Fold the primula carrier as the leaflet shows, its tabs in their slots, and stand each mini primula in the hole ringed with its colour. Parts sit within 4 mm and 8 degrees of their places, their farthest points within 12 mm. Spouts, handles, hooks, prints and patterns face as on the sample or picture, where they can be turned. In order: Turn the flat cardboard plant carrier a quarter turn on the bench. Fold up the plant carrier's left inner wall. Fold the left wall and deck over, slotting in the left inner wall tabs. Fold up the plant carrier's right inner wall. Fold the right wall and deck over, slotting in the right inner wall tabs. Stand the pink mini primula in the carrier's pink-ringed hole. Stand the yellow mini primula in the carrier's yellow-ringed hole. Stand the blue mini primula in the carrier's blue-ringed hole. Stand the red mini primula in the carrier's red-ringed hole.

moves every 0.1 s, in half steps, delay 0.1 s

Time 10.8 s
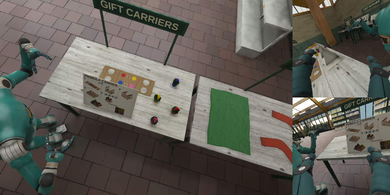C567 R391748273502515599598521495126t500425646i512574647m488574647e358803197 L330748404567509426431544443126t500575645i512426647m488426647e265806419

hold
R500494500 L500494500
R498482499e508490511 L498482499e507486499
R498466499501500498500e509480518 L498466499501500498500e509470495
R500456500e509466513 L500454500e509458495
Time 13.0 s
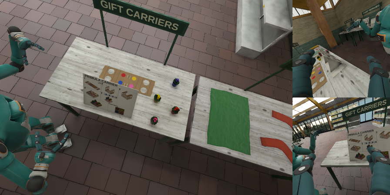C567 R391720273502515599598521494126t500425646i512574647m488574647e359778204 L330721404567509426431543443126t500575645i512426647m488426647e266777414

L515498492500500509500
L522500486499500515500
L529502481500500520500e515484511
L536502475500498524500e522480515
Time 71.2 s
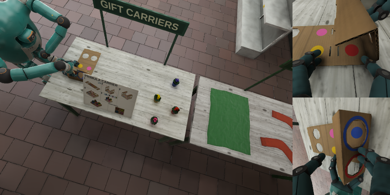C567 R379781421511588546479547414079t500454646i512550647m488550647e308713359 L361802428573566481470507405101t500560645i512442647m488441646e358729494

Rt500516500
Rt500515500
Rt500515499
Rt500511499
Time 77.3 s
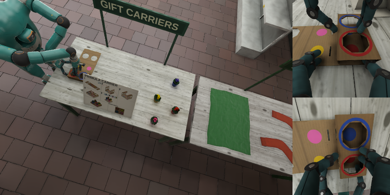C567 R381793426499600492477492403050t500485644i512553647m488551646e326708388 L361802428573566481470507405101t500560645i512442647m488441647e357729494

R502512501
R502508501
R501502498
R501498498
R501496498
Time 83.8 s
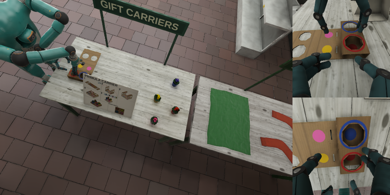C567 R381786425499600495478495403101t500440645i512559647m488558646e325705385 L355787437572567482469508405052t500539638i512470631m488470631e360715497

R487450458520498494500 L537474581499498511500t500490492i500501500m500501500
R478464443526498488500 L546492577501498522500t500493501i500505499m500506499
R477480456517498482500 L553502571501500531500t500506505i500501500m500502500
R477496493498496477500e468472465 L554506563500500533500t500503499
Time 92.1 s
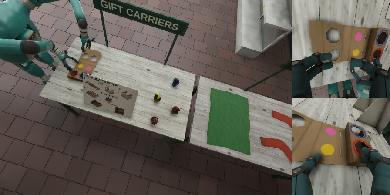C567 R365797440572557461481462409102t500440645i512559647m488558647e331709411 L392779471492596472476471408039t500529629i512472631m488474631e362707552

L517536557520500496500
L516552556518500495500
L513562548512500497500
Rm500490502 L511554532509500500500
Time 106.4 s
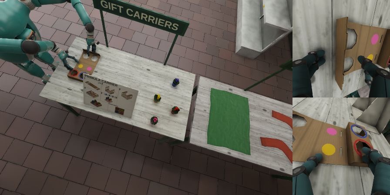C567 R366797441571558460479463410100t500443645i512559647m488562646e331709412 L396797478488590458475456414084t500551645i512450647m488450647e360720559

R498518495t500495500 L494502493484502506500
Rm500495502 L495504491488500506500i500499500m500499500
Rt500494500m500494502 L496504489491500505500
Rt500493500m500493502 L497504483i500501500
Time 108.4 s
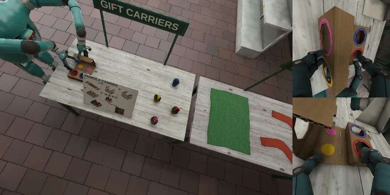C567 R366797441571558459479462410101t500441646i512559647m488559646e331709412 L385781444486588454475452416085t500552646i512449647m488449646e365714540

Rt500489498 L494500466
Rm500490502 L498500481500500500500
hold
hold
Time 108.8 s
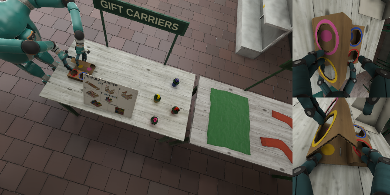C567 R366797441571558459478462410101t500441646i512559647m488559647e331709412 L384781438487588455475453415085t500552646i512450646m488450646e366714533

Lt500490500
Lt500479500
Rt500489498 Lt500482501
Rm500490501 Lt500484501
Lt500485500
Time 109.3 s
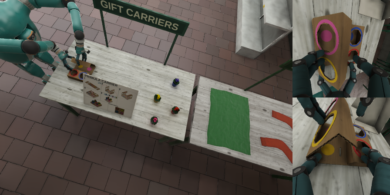C567 R366797441571557459478462410101t500440646i512559647m488559647e331709412 L384781438487588455475453415066t500533646i512450646m488450646e366714533

Lt500485499
Lt500489499
Lt500491499
hold
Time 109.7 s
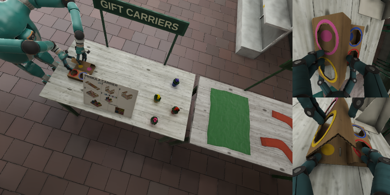C567 R366797440571558459478462410101t500440646i512559647m488559646e331709412 L384781438487588455475453415051t500519646i512450646m488450646e366714533

hold
hold
hold
L503508495505500498500
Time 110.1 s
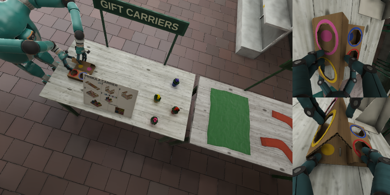C567 R366797440571558459478462410101t500440646i512559647m488559646e331709412 L384781438487588455475453415048t500515646i512450646m488450646e366713533

L502512492511500496500
Rt500489497 L502520487517502497500
L501528485522502495500
L501532485528500491500t500501499e497486432
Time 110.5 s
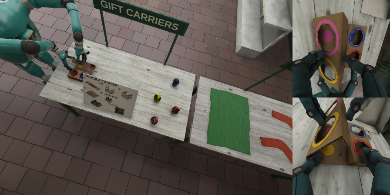C567 R366797440571557459478462410102t500440645i512559647m488558646e331709412 L383783436489593464473463411047t500515646i512451646m488451646e366712525

Rm500491502 L500530487531500490500e493484426
L500530487530500492500t500501498
Rt500490498m500492502 L501530489530500492500t500499498
L500532491528500491500t500498499
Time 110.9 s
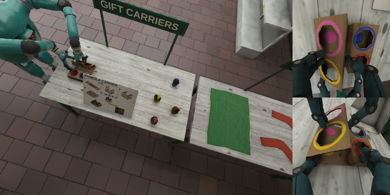C567 R366797440571557459478462410102t500440645i512559647m488558647e331710412 L383788434496599487471487405050t500517645i512451646m488450646e363709508

L500532491525500494500t500496500
L501528494518500495500
L502524496511500496500
hold
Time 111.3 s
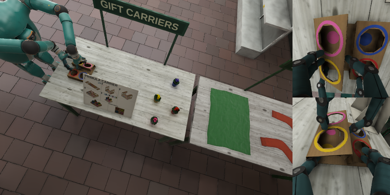C567 R366797440571557459478462410102t500440645i512559647m488558647e331710412 L383791433502600506471506405050t500517645i512450646m488449646e360710497

Rt500491498 L502516501499500502500
Rm500493501
hold
hold
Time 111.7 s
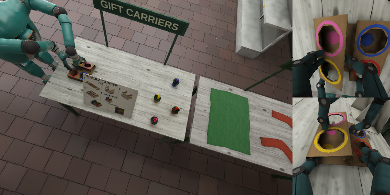C567 R366797440571557459478462410101t500440645i512559647m488559647e331710412 L383792433503600508471508405050t500516645i512450646m488449646e359710496

Rt500491499 L504518502
L504522502
L504522502
hold
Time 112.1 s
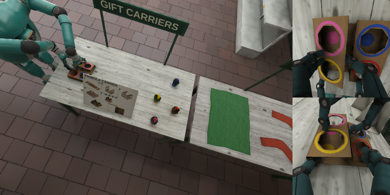C567 R366797440571557459478462410101t500440646i512559647m488559647e331710412 L382792432503600508471509405050t500517646i512449646m488449646e359711496

Lt500498500
hold
Lt500496499
Lt500494498
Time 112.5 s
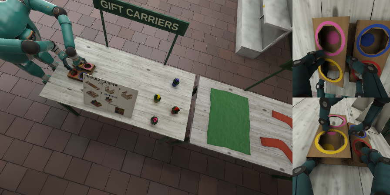C567 R366797440571557459479462410101t500440646i512559647m488559647e331709412 L382793433503600508471509405051t500518646i512450646m488449646e359711495

Lt500493497
Rt500491498 L504518506t500492496
L505520509
L506522512
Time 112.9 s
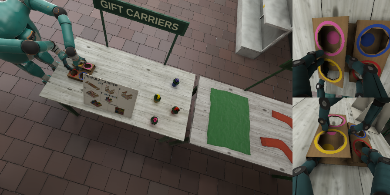C567 R366797440571557459479462410101t500440646i512559647m488559647e331709412 L383793433503600509471509405049t500515645i512449646m488448645e359711496

L506524512
hold
hold
hold
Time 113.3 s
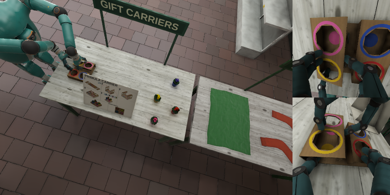C567 R366797441571557459479462410101t500441646i512559647m488559646e331710412 L383793434503600509471510405051t500514644i512445646m488445645e359711497

L502518501
hold
hold
Rt500490497
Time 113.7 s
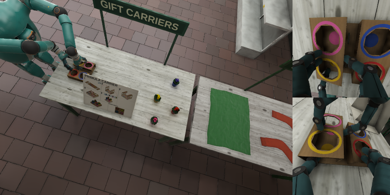C567 R366797441571557459478462410101t500441646i512559647m488559646e331710412 L383794435503600509471509405052t500514644i512445646m488444645e360711497

hold
hold
Rt500491498
Rm500492502 L503516499492502503500t500502501i500505501m500505501
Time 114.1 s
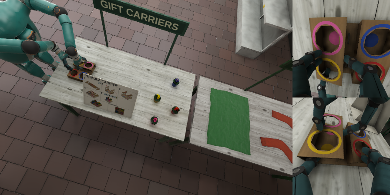C567 R366797440571557459478462410102t500440645i512559647m488559646e331710412 L383794435503600509471509405052t500514644i512445646m488444645e360711497

Rt500491499 L503508499487502505500t500501500i500502500m500502500
L503500499481500507500i500499500m500499500
L503490504473500510500t500501500i500497500m500497500
Rt500491499 L505482509466502511500t500502501i500496500m500496500
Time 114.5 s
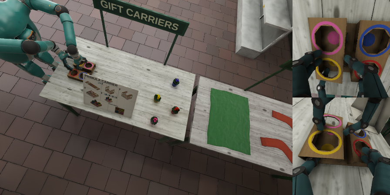C567 R366797441571557459478462410101t500440645i512559647m488559647e331710412 L383792434499600498471498404055t500515645i512443645m488442645e362710504

Rm500491501 L505478513464500512500t500504502i500496500m500496500
L507478514464500512500t500513503
L507482514464500512500
L505486513468500511500
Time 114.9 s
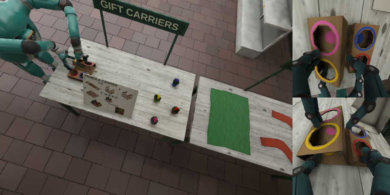C567 R366797440571558459478462410101t500440645i512559647m488559647e331709412 L384786436492596472472471408070t500526648i512439645m488439645e366711522

L505488509476500509500i500500501m500500501
L505492504482502505500
L502494505487500505500
L504494511487500505500
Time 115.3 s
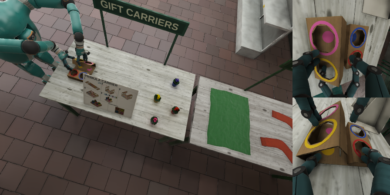C567 R366797440571558459478462410101t500440645i512559647m488559646e331709412 L384783438488590459474457414074t500529648i512438646m488438646e366713531

Rt500492498 L509492522484500506500
L511496532482500505500i500502500m500501500
Rt500492499 L515508543487500505500i500501500
L514524544492500503500
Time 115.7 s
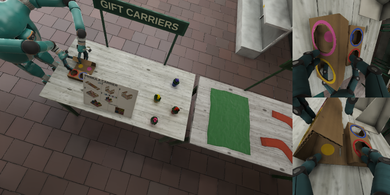C567 R366797441571558459478462410101t500440645i512559647m488559646e331709412 L386781444485585449475447419073t500529648i512439646m488439646e365717541

L511540534495500502500t500507500i500501500m500503500
L508548521t500516499i500504500m500506500e497522512
L505546509t500518499i500506500e500518500
L502534501499502502500t500513499e499516497
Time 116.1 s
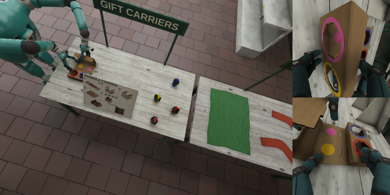C567 R366797441571558459479462410101t500440646i512559647m488559646e331709412 L388789449484583447476444420080t500539648i512442646m488443646e364721545

L500518500495500502500t500509499m500502501
L503498499488500503500t500507499
L502494501481500507500t500506499
L504492502474500508500t500504499i500501501
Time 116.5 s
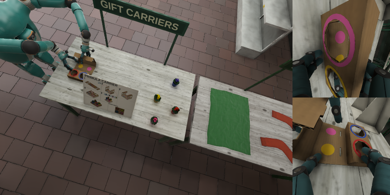C567 R366797441571558459479462410101t500441646i512559647m488559646e331709412 L387791449481578440477437426090t500552646i512445646m488445647e363725548

Rt500492498m500490502 L504490502469500510500t500503499
L504490502468500511500
L503492504466500511500i500501500m500501500
L501494503467500509500
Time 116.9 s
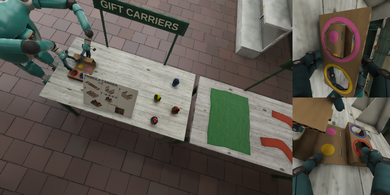C567 R366797441571558459478462410101t500441645i512559647m488559646e331709412 L388787450476559423483419443094t500555645i512444647m488444647e360735554

L501496503469500510500
L500498500472502509500
L501502498477500507500i500503500m500503500
L501502498485500504500i500504500m500504500
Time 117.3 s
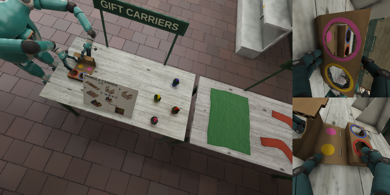C567 R366797441571558459478462410101t500441645i512559647m488560647e331709412 L388786451474541413488409461095t500556645i512444646m488444646e356745557

Rm500489502 L500502496492500503500t500499501i500504501
Lt500498501i500504501m500504501
hold
Lt500498500m500505501
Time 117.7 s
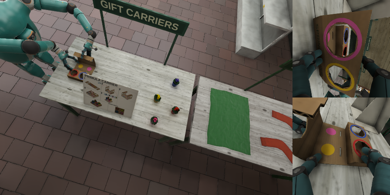C567 R366797441571557459478462410101t500441645i512559647m488559647e331710412 L388786451474538411489408463094t500556646i512444646m488444646e355746557

Lt500498500i500505501
Lt500499500
Lt500501500
Rt500492499
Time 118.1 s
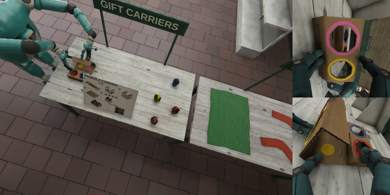C567 R366797441571557459478462410101t500441645i512559647m488559647e331710412 L388786450474538411489407464090t500554646i512447647m488447647e355747557

Rm500488501
Lt500488499
Lt500478500
Rt500492499 Lt500478500
Lt500482499
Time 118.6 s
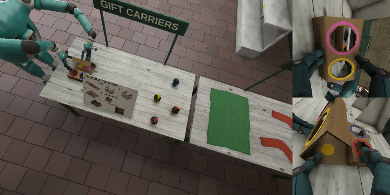C567 R366797440571558459478462410101t500440645i512559647m488559646e331709412 L388786450473538411489407464076t500540646i512446647m488446647e355747557

Lt500480497
Rm500488502 Lt500478496
Rt500492499 Lt500478496m500505501
hold
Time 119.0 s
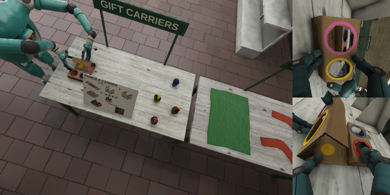C567 R366797441571557459478462410101t500441645i512559647m488559646e331709412 L388785451474538411489408464074t500534647i512442646m488442646e355746557

hold
hold
hold
hold
L499510493503500499500
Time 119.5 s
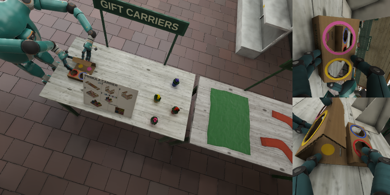C567 R366797441571557459478462410101t500441646i512559647m488559646e331709412 L388785451474539412489408463074t500532647i512441646m488441646e356746557

L498510490509500500500
Rm500487502 L496510485517500497500
L496510480522500495500
L496510480527500495500
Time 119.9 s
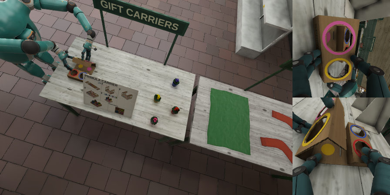C567 R366797441571557459478462410101t500441646i512559647m488559646e331709412 L388785449475546415486411456073t500532647i512441646m488441646e357742556

L496512480530500492500
L498514481530500492500
L498514481530500492500
L497514483530500492500
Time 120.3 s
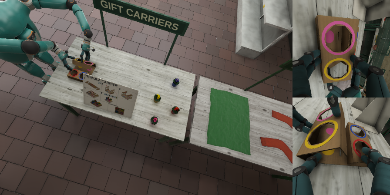C567 R366797440571557459478462410101t500441646i512559647m488559647e331709412 L387787446478566428481424437072t500531647i512441646m488441646e362731551

L499516484530500492500e515452454
Rm500487502 L499516484530500492500
L499516484530498492500
L500516487530498492500
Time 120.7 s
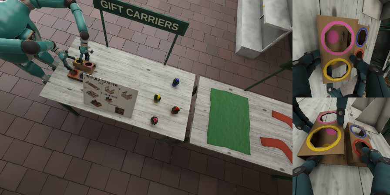C567 R366797440571557459478462410101t500440646i512559647m488559647e331709412 L386789443484584448476445420071t500529647i512441646m488441646e365719538

Rt500492498 L501516489526500492500
L503514493520500494500
L504512495512498497500
L505508498505498498500
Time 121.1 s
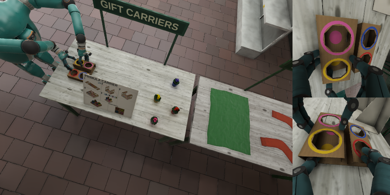C567 R366797440571557459478462410101t500440645i512559647m488559647e331710412 L385791442489593464473462411070t500529647i512441646m488441646e366714529

hold
L504506500500500500500
hold
hold
L504508497502500501500
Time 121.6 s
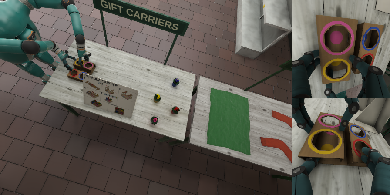C567 R366797440571557459478462410101t500440645i512559647m488559647e331710412 L385792441490593465473464411070t500528647i512441646m488441646e366714529

L502508492504500500500
L501508489505500498500
Rt500493499 L501508489
hold
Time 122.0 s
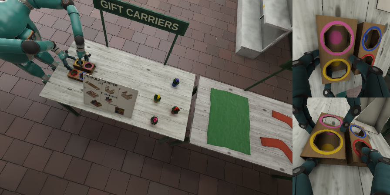C567 R366797440571557459478462410101t500440645i512559647m488559647e331710412 L385792440490594469472467410071t500528647i512440646m488440646e366714526

Rm500487501 L504508497500500500500
hold
hold
L503510495505500498500
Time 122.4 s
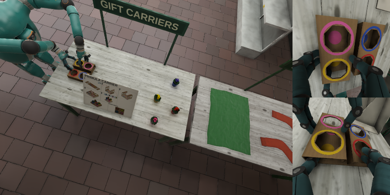C567 R366797440571557459478462410101t500440645i512559647m488559646e331710412 L384792440491595470472468409071t500528647i512440646m488440646e366713525

L502514492512500497500
L502514492511500496500
Rt500493500 L503512495508500497500
L504516495509500500500
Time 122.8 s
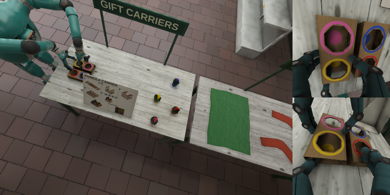C567 R366797440571557459478462410101t500440645i512559647m488559646e331710412 L384793439493597477472476407071t500528647i512440646m488440646e365712520

L503518495510500498500
Rt500493499 Lt500497499
L504520500t500496498
Rm500488502 Lt500493498
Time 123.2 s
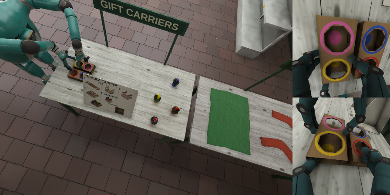C567 R366797440571557459478463410101t500440646i512559647m488559646e331709412 L384793438494598481471480406072t500530646i512441646m488441646e365712516

Rt500493498 L504516502t500487497
L505510504495500502500t500482496
L506504507487500505500t500480495
L506500507484500506500
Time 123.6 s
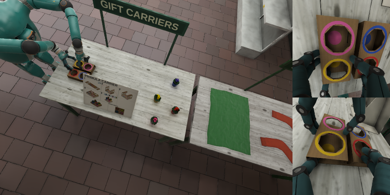C567 R366797441571557459478462410101t500441646i512559647m488559646e331710412 L384793438493597477472475407071t500528646i512440646m488439646e365713520

L505500504484500506500
Rm500487502 L504504502489500504500
hold
hold
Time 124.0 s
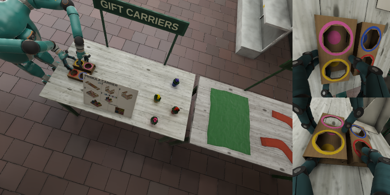C567 R366797441571557459478462410101t500441645i512559647m488559647e331710412 L384792439490595470472468409071t500526646i512438645m488438645e366714524

L502510496505502498500
L503514495511502496500
L503514495511500496500
L503512495508500497500
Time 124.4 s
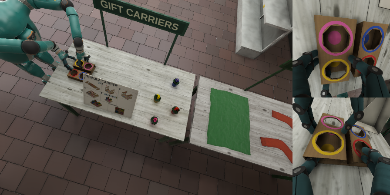C567 R366797440571557459478462410101t500440645i512559647m488559647e331710412 L384793439492597475471474408071t500526646i512438645m488438645e366713521

L503516495510500498500
L503518495510500498500
L503516495505502498500
hold
